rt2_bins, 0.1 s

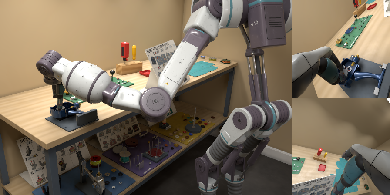R 597 68 567, 0 0 -100, 100 0 0, 119, tips 21 -14 152, 30 130 154, 6 130 155. L 298 824 74, -1 0 -100, -99 13 1, 3, tips 22 -41 153, 24 -74 155, 9 -55 83. Base. Camera -923 989 584, 83 -42 -37, -44 -90 3

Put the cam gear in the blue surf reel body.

0 128 128 128 128 128 128 0 128 128 128 128 128 128 128 128 128 128 128 125 128 128 128 255 128 128 128 128 128 128 128 128 128 128 128 128
